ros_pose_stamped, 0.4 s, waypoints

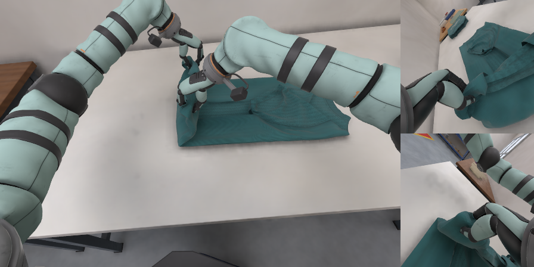R 491 171 910, -1 7 -100, -19 98 7, 0, tips 14 38 102, 14 51 105, 4 48 104. L 662 232 910, -3 6 -100, -51 86 7, 2, tips 12 -33 103, 15 -48 105, 4 -47 104. Base. Head 18 42. Camera 190 30 1269, 53 23 -81, 30 -95 -7
right_pose: {position: {x: 0.4910, y: 0.1712, z: 0.9100}, orientation: {x: 0.095, y: -0.995, z: -0.037, w: 0.002}}
right_gripper: {position: 0.0000}
right_thumb: {thumb_x: 0.0137, thumb_y: 0.0376, thumb_z: 0.1018}
right_index: {index_x: 0.0144, index_y: 0.0508, index_z: 0.1052}
right_middle: {middle_x: 0.0037, middle_y: 0.0482, middle_z: 0.1044}
left_pose: {position: {x: 0.6624, y: 0.2322, z: 0.9102}, orientation: {x: 0.267, y: -0.963, z: -0.034, w: 0.008}}
left_gripper: {position: 0.0021}
left_thumb: {thumb_x: 0.0122, thumb_y: -0.0327, thumb_z: 0.1033}
left_index: {index_x: 0.0149, index_y: -0.0480, index_z: 0.1048}
left_middle: {middle_x: 0.0036, middle_y: -0.0468, middle_z: 0.1042}
base: {forward: 0.0000, left: 0.0000, turn_left: 0.000}
head: {pan: 0.315, tilt: 0.733}

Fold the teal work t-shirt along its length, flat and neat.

right_pose: {position: {x: 0.4905, y: 0.1714, z: 0.9105}, orientation: {x: 0.095, y: -0.995, z: -0.037, w: 0.002}}
right_thumb: {thumb_x: 0.0163, thumb_y: 0.0583, thumb_z: 0.0907}
right_index: {index_x: 0.0168, index_y: 0.0316, index_z: 0.0970}
right_middle: {middle_x: 0.0044, middle_y: 0.0402, middle_z: 0.1004}
left_pose: {position: {x: 0.6624, y: 0.2316, z: 0.9105}, orientation: {x: 0.267, y: -0.963, z: -0.035, w: 0.008}}
left_gripper: {position: 0.0000}
left_thumb: {thumb_x: 0.0157, thumb_y: -0.0584, thumb_z: 0.0901}
left_index: {index_x: 0.0169, index_y: -0.0301, index_z: 0.0965}
left_middle: {middle_x: 0.0040, middle_y: -0.0390, middle_z: 0.1003}
base: {forward: 0.0398, left: -0.1108, turn_left: -0.001}
